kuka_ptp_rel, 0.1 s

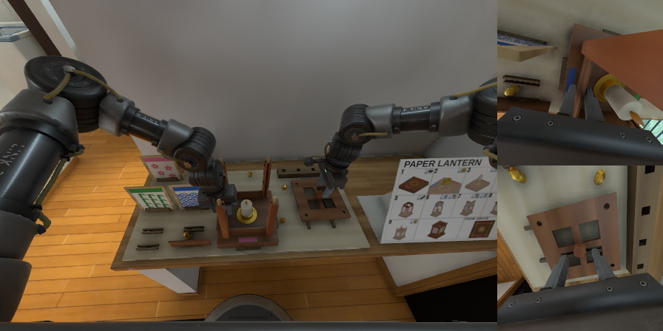R joints 101 33 -124 101 -61 4 62, 521 -279 93, 0 0 -100, 100 7 0, 44. L joints 100 13 -123 114 -49 -5 10, 434 74 85, 0 -14 -99, 5 -99 14, 18. Torso joints 697. Base. Head 0 48. Camera 129 -8 656, 67 0 -74, 0 -100 -1

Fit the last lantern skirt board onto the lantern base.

L: PTP_REL {A1 1.26, A2 0.32, A3 0.76, A4 1.00, A5 -0.63, A6 0.88, A7 0.84}
L: GRIP(20.8)
